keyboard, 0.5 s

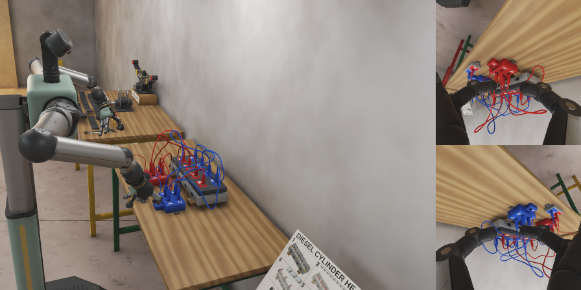R -206 804 1301, 21 82 53, -93 -1 38, 31, tips 0 -25 129, 23 103 129, 0 23 131, -23 103 129. L -536 804 2048, 50 82 -27, 46 0 89, 31, tips 0 25 129, 23 -103 129, 0 -23 130, -23 -101 131. Base. Camera 1026, 3 38 92, 100 -9 0

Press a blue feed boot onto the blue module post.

esc
